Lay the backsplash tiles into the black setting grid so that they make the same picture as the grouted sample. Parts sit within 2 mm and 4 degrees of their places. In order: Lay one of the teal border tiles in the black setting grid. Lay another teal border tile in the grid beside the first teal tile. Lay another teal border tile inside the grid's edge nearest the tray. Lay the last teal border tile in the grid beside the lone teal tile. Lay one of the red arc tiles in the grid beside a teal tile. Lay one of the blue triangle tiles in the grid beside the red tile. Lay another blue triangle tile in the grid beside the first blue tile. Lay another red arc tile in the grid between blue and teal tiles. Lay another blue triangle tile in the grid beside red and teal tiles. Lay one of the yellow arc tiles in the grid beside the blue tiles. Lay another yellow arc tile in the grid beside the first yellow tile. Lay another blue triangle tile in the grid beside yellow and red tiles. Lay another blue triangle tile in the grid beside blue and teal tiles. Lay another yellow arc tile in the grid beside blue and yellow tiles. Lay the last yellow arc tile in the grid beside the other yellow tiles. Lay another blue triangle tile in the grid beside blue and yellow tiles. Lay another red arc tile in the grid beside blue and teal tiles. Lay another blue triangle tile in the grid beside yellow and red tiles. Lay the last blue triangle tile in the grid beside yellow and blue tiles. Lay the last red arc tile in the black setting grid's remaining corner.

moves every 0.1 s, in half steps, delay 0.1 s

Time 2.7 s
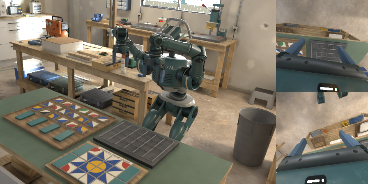C521 R481630699499600500574501433110e471588772 L530621608499600501574501433110e596588637

hold
R500496500 L500496500
R500488500e500488500 L500488500e500488500
R500476500e500474500 L500476500e500474500
R500464500e500462500 L500464500e502462499
R500456500e500458500 L500454500e500458500
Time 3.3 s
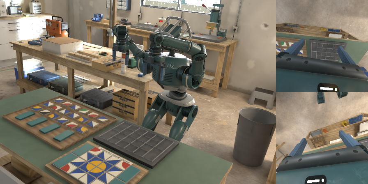C521 R481626699499600500574501433110e471585772 L530618608499600501574501433110e596586637

R500446500e502454499 L500444500e496454502
R500446500e502454499 L500446500e495454503
R500452500e502456499 L500454500e498456501
R500458500e500458500 L500458500e500458500
R500460500e500458500 L500460500e502458499
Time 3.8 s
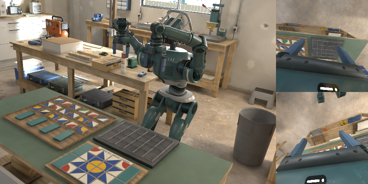C521 R481613699499600500574501433110e472573772 L530605608499600501574501433110e596575638

R500458500e500458500 L500458500e500456500
R500458500e500458500 L500458500e500458500
R500460500e500458500 L500460500e500458500
R500460500e500458500 L500460500e502458499
R500460500e500458500 L500460500e502458499
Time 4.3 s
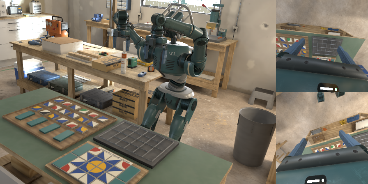C521 R481602699499600500574501433110e472562772 L530594608500600501574501433110e596563638

R500456500e500458500 L500456500e500458500
R500458500e500458500 L500460500e500458500
R500458500e500458500 L500458500e500458500
R500460500e500458500 L500458500e500458500
R500460500e498458501 L500458500e500458500
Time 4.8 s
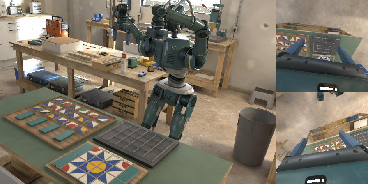C521 R481591699499600500574501433110e472551772 L530583608499600501574501433110e596553638

R500466500e498460501 L500466500e504458498
R500476500e496466502 L500476500e505464497
R500488500e498480501 L500488500e504480498
hold
hold
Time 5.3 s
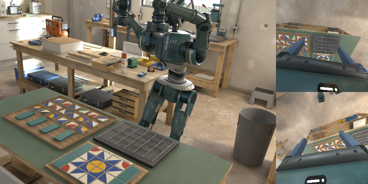C521 R481585699499600500574501433110e471542773 L530576608499600501574501433110e597543637

hold
hold
R495504498498504501460 L515500512
R488512495497508504460 L532500526
R480520492495512507460 L554498544
R474524489493516508460e488512504 L569498557
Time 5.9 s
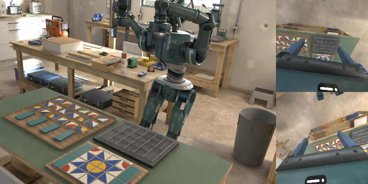C521 R479586698498600499572501430095e471543773 L534577612500600501574501433110e601543637

R471526488491518509467e481520503 L579498563e597504495
R469526489491518509500e483518502 L579498563500500500500e593512497
R471526488491518509500 L579498563
R472526490493518508500 L576498560e577524496
R478522491493514508500 L562500551
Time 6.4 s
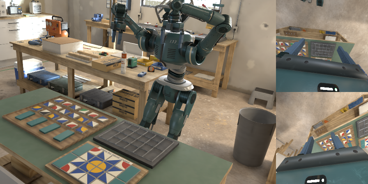C521 R472593695489599493560500420057e468546774 L555576628499600500574501433110e625543637

R482514491496510506500 L544500534
R489508497497506504500 L523500518
L508500507500500500500
L501500502
hold
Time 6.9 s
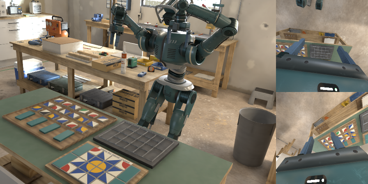C521 R468596694485598491554500416057e467547774 L563577634499600500574501433110e634547637

hold
B504499506
B511498516
B519497529
B527497540
B534496551
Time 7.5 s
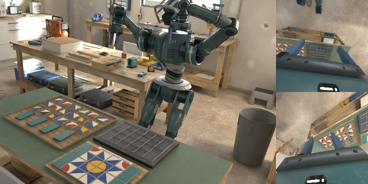C521 R467596688485598490558500418057e462547767 L564576631499600500577500436110e635547637

B540496560
B545495568
B550495575
B552495578
B554495581
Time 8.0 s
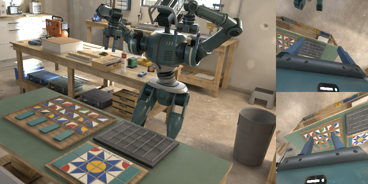C521 R466596649488598487574500433057e444547726 L573576616499600500589501455110e641547637

B555495582
B553495581
B551496578
B548496573
B544496566
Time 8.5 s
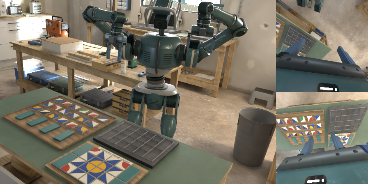C521 R477596601492598484591500457057e434547668 L589577599499600500598501483110e649547640

B538496558
B532496548
R501498502 B525496538
B518497527
B509499514
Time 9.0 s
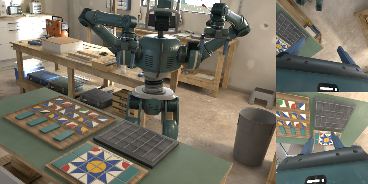C521 R493596570496598483597500476057e438547627 L603577591499600500600501503110e653547643

hold
hold
hold
hold
hold
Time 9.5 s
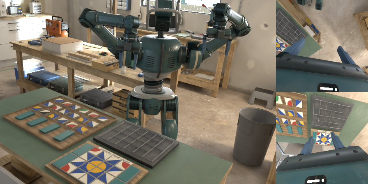C521 R496596567496598483598500479057e439547623 L605576591499600500600501505110e654547643

hold
hold
R485506501502502499500e486516498
R466514499502504499500e470532498
R441528499504508498500
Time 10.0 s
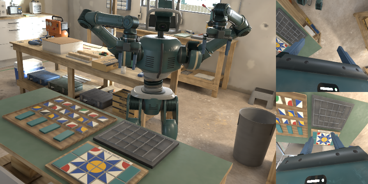C521 R494597567496599483598500478057e438548623 L605577591499600500600501505110e654547643

R426538500504510498500
R415552501504512498500
R411562501504512498500
R408572500504512498500e442576527
R408578500504510498500
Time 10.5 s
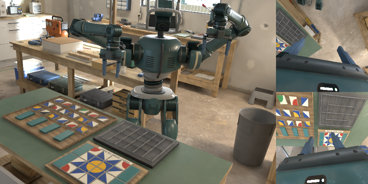C521 R474609567497599487595499469057e424561627 L605576591499600500600501505110e654547643

R408584500505510497500
R410588499505512497500e462576531
R411594501504512498500e467578533
R408596500504512500500e473570534
R408596500504512500500
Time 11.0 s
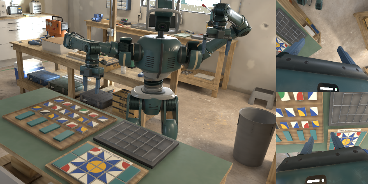C521 R450632567499600491591498460057e413582635 L605577591499600500600501505110e654547643

R411594501504512500500
R411596501504512498500
R408592500504510498500
R408586500503510501500
R411580501503512501500
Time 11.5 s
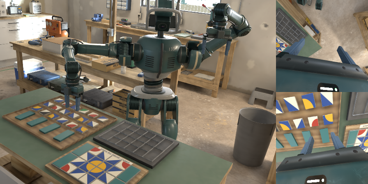C521 R426657567499600495587498450057e409592642 L605576591499600500600501505110e654547643

R411572501504512498500
R411564501504512498500
R414554499504510500500e503514480
R423544499503510501500e504516478
R445530499
